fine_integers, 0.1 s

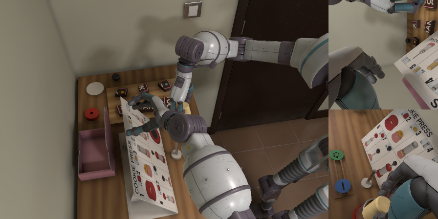R 533 -302 1069, -18 -9 -98, 68 70 -19, 30, tips 22 32 153, 30 83 155, 6 82 154. L 749 -170 1217, 84 -22 -50, 25 97 0, 92, tips 21 -2 154, 30 -114 155, 5 -114 154. Base. Camera 746 412 2022, -11 -59 -80, -98 18 0
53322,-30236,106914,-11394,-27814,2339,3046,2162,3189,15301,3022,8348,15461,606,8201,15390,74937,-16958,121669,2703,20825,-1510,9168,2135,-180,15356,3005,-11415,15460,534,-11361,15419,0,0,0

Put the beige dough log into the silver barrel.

53286,-30347,104719,-11365,-27739,2490,1546,2231,3636,15227,3004,7970,15381,608,8110,15362,74829,-17028,121793,2710,20810,-1517,9207,2136,-117,15361,3000,-11375,15456,537,-11381,15421,-27,-11,2
